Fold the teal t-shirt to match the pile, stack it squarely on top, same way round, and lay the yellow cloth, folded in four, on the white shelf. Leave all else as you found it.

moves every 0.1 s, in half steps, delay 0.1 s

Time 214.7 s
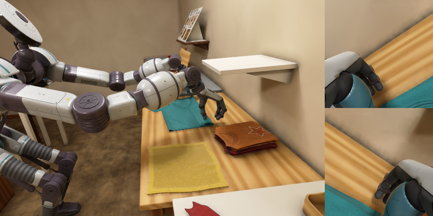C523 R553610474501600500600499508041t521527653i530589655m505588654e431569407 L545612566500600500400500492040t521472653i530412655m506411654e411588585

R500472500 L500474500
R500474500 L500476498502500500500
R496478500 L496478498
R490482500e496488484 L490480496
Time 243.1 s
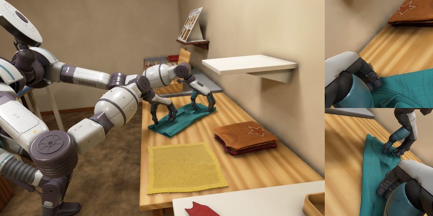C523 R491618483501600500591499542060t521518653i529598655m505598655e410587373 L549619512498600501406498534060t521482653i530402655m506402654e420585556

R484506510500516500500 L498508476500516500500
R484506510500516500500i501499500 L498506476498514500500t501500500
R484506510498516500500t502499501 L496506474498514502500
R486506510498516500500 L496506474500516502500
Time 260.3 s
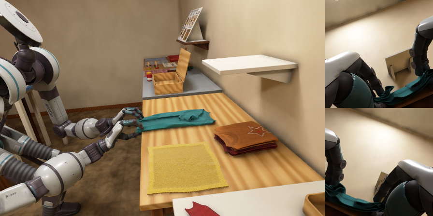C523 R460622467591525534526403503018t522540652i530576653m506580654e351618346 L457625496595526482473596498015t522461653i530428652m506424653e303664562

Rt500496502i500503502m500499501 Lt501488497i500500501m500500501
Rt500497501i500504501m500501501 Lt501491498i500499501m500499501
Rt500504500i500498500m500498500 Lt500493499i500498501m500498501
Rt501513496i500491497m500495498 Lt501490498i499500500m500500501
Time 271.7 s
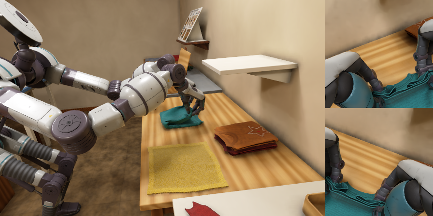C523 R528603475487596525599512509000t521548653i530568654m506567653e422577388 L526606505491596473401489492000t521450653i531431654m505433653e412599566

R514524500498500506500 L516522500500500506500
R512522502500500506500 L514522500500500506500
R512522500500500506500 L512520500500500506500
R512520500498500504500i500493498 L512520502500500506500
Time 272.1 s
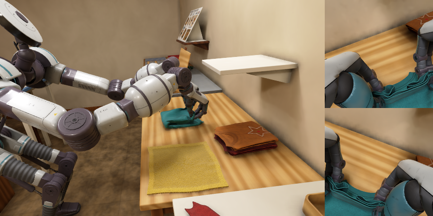C523 R531608476481595525598517509000t521548653i530568654m506567653e424578392 L529611505486595472402483492000t521450653i531431654m505433653e414597563

R510518502498502504500 L510518502500498506500
R508516502500502504500 L508516502500498504500
R504512500500500502500i499493497 L504510500500500502500
hold
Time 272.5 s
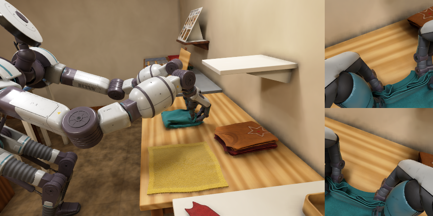C523 R533612476478595524598520508000t521548653i530568655m506567653e426578396 L531614506483594472403479491000t521450653i531431654m505433653e415596560

hold
hold
hold
hold
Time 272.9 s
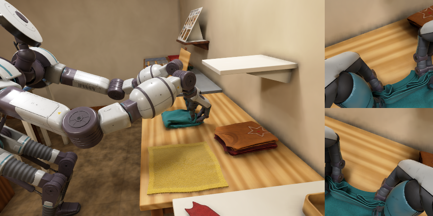C523 R534613476478595524598520508000t521548653i530568654m506567653e426578396 L531615506482594472403479491000t521450653i531431654m505433653e415596560

R500500500500500502500
hold
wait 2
R502500500500500496500 L502500500500500498500
R504500500500500494500t501508498i500494498m500499500 L504500500500500494500t503480492i498513495m501504498
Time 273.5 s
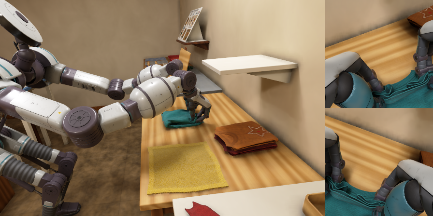C523 R534613476477594524597521509000t521548653i530568654m506567653e426578397 L532615506482594472403479491000t521450653i531431654m505433653e415596560

R506500500500500494500t501501499i500500499m500503500 L506500500500500492500t502493497i499505498m501499500
R506500500500500494500t501498500i500502500m499503501 L506500500502500492500t501502500i499500500m500497501
R506500500500500494500t500494500i500506500m499507501 L506500502502500494500t501508501i500495501m500493502
R506500500502500492500t500496501i500503500m500504501 L506500502500500494500t501505501i500497501m500496502
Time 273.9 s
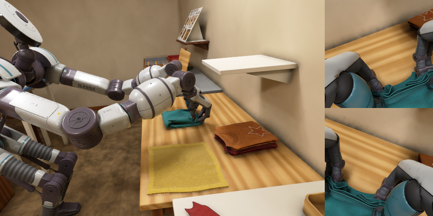C523 R535613476481595524598517508002t521547653i530569654m506569654e425579396 L533615506487595473402484491000t520452653i530431654m506431653e414597561

R506498500502500492500t500494500i500506500m500505500e496498488 L504500500500500494500t501508500i500494500m500495501
R504500498500500494500t500498500i500502500m500502500 L504500500500500494500t500502500i500499500m500499500
R504498500500500494500t500495500i500504500m500504500 L504498500500500492500t500504500i500497500m500497500
R504500502502500494500t500498500i500501500m500502500 L506500502500500492500t500501500i500499500m500499500
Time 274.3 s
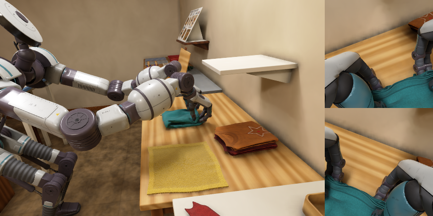C523 R536613476486596524599512509013t521541653i530575654m506575654e425579394 L534615506491596473401488491013t521459653i530425655m506426655e414598562

R506500502502500492500t500495500i500504500m500505500 L506502502502500494500t500504500i500496500m500496500
R506500500500500492500t500493500i500507500m500507500 L504502500502500494500t500506500i500493500m500493500
R504500500500500494500t501490500i500510500m500510500 L504500500500500494500t500509500i500490500m500490500
R504500500500500494500t501491500i500509500m500509500 L506500502500500494500t500510500i500490500m500490500
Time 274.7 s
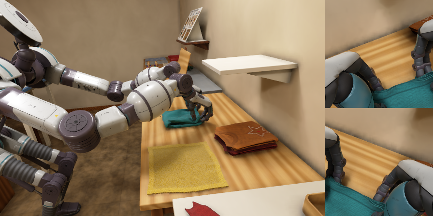C523 R538613476491596525599507509020t521538653i530578654m506578654e424580393 L535615506495596474401493491018t521462653i530423655m506423655e413600562

R508502500i500506500 L510498502500500494500
R512502500500500498500t500497500 L512500500
R514500502 L514500500
R514500502 L514500500
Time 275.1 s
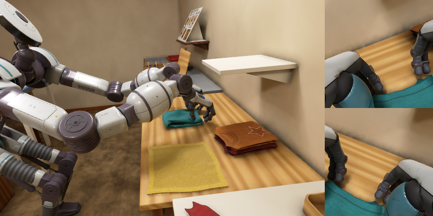C523 R539613476494597525600504509040t522528653i530588654m506589654e424580393 L537615506500597474400497491040t521472653i530412655m506412655e412600562

R516500502500500498500 L514500502500500498500
R516500502 L516500502
R516500500500500498500 L516500502500500498500
R514500502500500496500 L514500500
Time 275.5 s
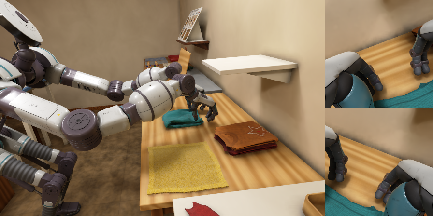C523 R543613477495597525600503509041t522527653i530589654m506589654e425580396 L541615507500597474400498492040t521472653i530412655m506412655e414598561

R514502502 L512500500500500496500
R512500502 L512498500
R510496502502500498500 L510496502
R508492500 L510492500
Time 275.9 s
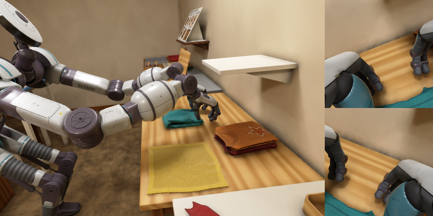C523 R546613477496597525600501509041t522527653i530589654m506589654e426579398 L543615507502597474400500492040t521472653i530412655m506412655e415597560

R508484498 L508484500
R508476500 L508476500
R506472502 L504472502
R500472502 L500472500
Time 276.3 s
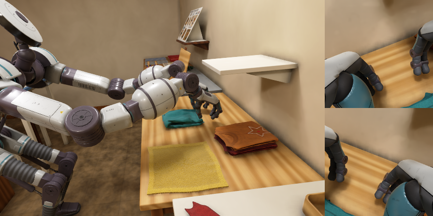C523 R548609477497597526600500509041t522527653i530589654m506589654e427578399 L546612507502596474400500492040t521472653i530412655m506412655e416594559

R490472500 L490472498
R480472500 L480474494e496502516
R468472500e492492470 L466476494
R458474500 L458478492
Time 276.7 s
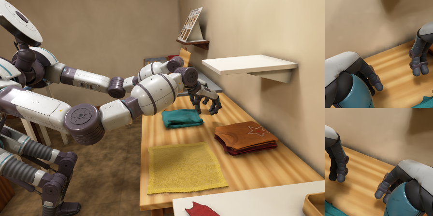C523 R546604477497597526600500509041t522527653i530589654m506589654e427576398 L544606506502596474400500491040t521472653i530412655m506412655e417593560

R456482500 L458482492500500500500
R458492498 L460490494
R462498498 L462498496
R466500498 L464500496
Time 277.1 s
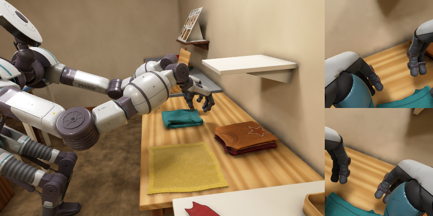C523 R537600477498597526600500509041t522527653i530589654m506589654e424576390 L535602505503597474400501491040t521472653i530412655m506412655e414597564

R466500498 L464502498
R466500496 L464502498
R466500496e488500474 L466502496
R466502496 L468504496
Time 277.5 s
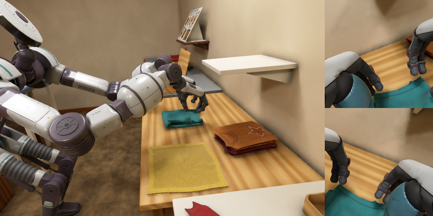C523 R529600477498597526600500509041t522527653i530589654m506589654e421579385 L527602504503597474400501491040t521472653i530412655m506412655e410602567

R468504498 L468504496
R470508498 L470504498
R472506498 L472508498
R472506498 L472508498
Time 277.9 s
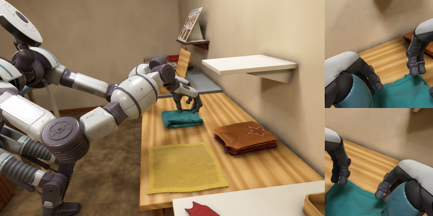C523 R522601476498597526600500509041t522527653i530589654m506589654e418580379 L520603503503597474400501491040t521472653i530412655m506412655e407607570

R472506498 L474508498e488510514
R474508496 L476508498
R478508498500500500500 L478508498
R482508498 L480508498
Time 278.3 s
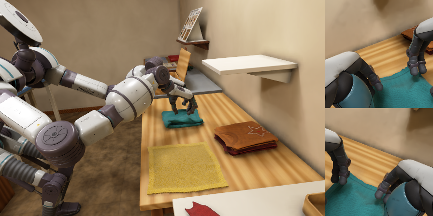C523 R516602475497597526600500509041t522527653i530589654m506589654e415581376 L515605503503597474400500491040t521472653i530412655m506412655e404609572

R490504500
hold
L500500500
hold
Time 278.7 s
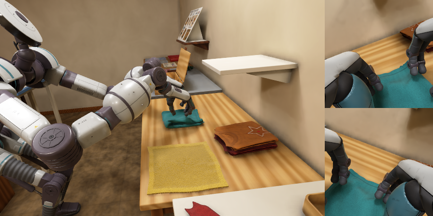C523 R513603475498597526600500509041t522527653i530589654m506589654e414582374 L511606503502597474400500491040t521472653i530412655m506412655e403611573

hold
R500504500 L500504500
R500508500500500498500 L500510498500500498500
R500514502 L500514498
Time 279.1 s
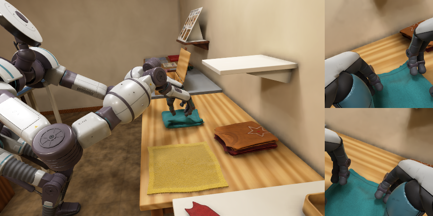C523 R513603475497597526600500509041t522527653i530589654m506589654e414582374 L511606503502597474400500492040t521472653i530412655m506412655e403611573

R500516502500500496500 L500514496502500496500
R498516502 L502514496
R498516502500500496500 L500516496500500496500
R500516502 L500516498
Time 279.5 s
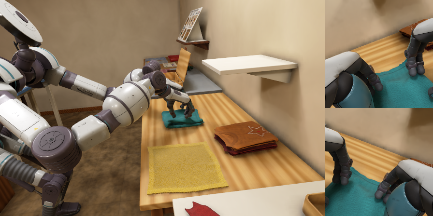C523 R513607476500597526600498509041t522527653i530589654m506589654e413584374 L512609502505597475400503492040t521472653i530412655m506412655e402613573

R500516502500500498500 L500516498500500498500
R500514502500500496500 L500512498500500498500
R500512502e496500494 L500512498500500498500
L500506498
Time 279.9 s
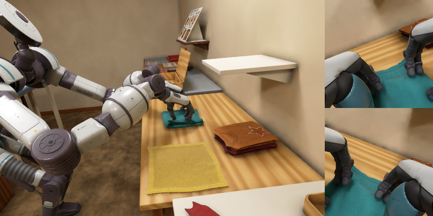C523 R513610476502597526600495509041t522527653i530589654m506589654e412586374 L512613502506597475400504492040t521472653i530412655m506412655e400615573

hold
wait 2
R500504500 L500504500
R500510500 L500510500
R500516500 L500516498
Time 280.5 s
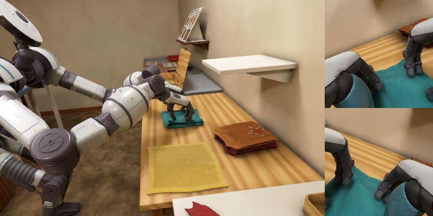C523 R514611476503597526600495509041t522527653i530589654m506589654e411586373 L512613501507597475400505492040t521472653i530412655m506412655e399616573

R500516502 L500516498
R500512502 L500514498
R500508502 L502510500
L502506500m500499500
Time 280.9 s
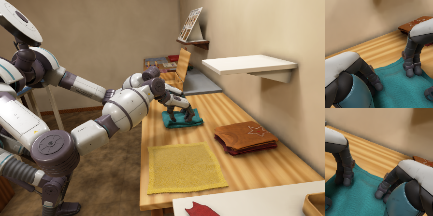C523 R513614476502597526600495509041t522527653i530589654m506589654e411587373 L511616501507597475400505492040t521472653i530412655m506412655e398617573

R500504500 L500504500
R502504500 L500504500
R502504500 L500504500
R500504502
